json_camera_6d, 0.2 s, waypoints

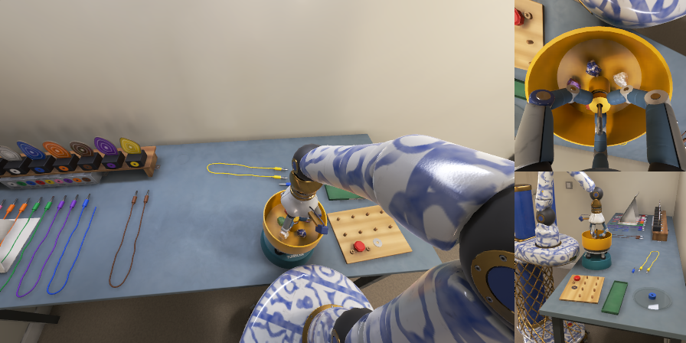R 105 137 624, 0 61 79, -100 -6 4, 24, tips 0 -20 131, 16 10 132, -18 11 132. Base. Head 19 52. Camera 753, 0 -61 -79
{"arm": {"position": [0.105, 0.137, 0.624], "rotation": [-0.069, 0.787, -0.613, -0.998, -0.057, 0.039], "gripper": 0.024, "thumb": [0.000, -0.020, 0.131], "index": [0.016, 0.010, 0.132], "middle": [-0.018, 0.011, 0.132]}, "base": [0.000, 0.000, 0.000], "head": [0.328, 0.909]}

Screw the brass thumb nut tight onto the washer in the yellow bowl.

{"arm": {"position": [0.106, 0.137, 0.626], "rotation": [-0.522, 0.668, -0.530, -0.853, -0.413, 0.319], "gripper": 0.009, "thumb": [0.000, -0.002, 0.120], "index": [-0.008, -0.004, 0.111], "middle": [0.007, -0.004, 0.111]}, "base": [0.000, 0.000, 0.000], "head": [0.327, 0.909]}
